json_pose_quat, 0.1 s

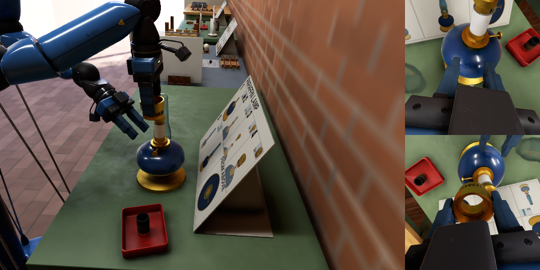R 486 20 1055, 4 1 -100, 0 100 1, 59. L 426 81 940, 75 -33 -57, -40 -92 0, 40. Base. Camera 654 -619 1350, -5 86 -50, 100 9 4
{"right": {"position": [0.486, 0.020, 1.055], "rotation": [0.020, -0.001, 1.000, 0.007], "gripper": 0.059}, "left": {"position": [0.426, 0.081, 0.940], "rotation": [0.094, 0.868, -0.182, 0.453], "gripper": 0.040}, "base": [0.000, 0.000, 0.000]}

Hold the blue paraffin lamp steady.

{"right": {"position": [0.494, 0.048, 1.054], "rotation": [0.004, -0.114, 0.993, 0.000], "gripper": 0.047}, "left": {"rotation": [0.094, 0.868, -0.183, 0.452]}}
